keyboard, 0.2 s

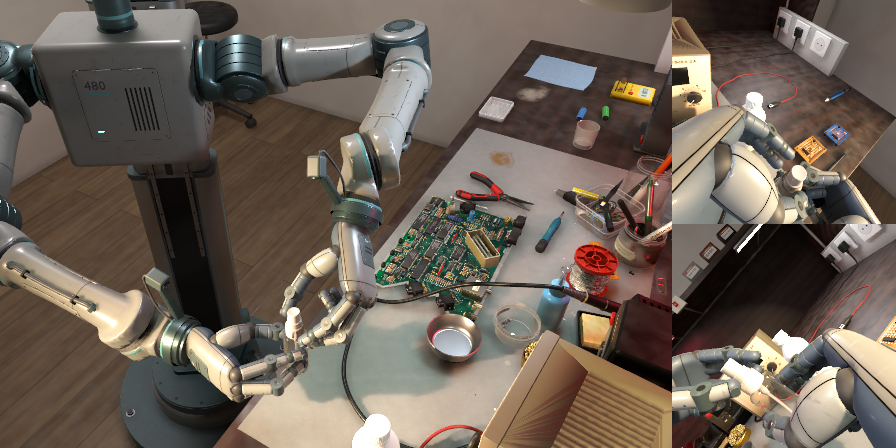R -54 586 447, 96 0 28, 28 1 -96, 25, tips 14 27 122, 24 66 123, 6 68 122, -8 28 65, -17 31 57. L -42 539 448, -71 63 -33, -54 -17 82, 33, tips 15 -23 122, 24 -72 123, 6 -71 122, -8 -31 78, -18 -32 69. Camera 694, 0 65 76, 100 0 0

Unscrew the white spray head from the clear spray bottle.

R> x15 L> a1 f2 w2 k4 l1 little 0 -1 1
